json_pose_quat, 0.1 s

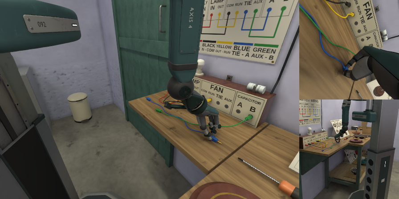R 563 64 16, 21 -31 -93, 83 56 0, 0, tips 15 37 124, 17 59 126, 6 44 70. Base. Camera 339 -325 368, 2 89 -45, 100 -3 -2
{"arm": {"position": [0.563, 0.064, 0.016], "rotation": [0.165, 0.461, 0.867, -0.088], "gripper": 0.000, "thumb": [0.015, 0.037, 0.124], "index": [0.017, 0.059, 0.126], "middle": [0.006, 0.044, 0.070]}, "base": [0.000, 0.000, 0.000]}

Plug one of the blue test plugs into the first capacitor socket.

{"arm": {"position": [0.563, 0.064, 0.029], "rotation": [0.167, 0.457, 0.869, -0.092], "thumb": [0.016, 0.052, 0.118], "index": [0.019, 0.042, 0.119], "middle": [0.006, 0.044, 0.067]}}
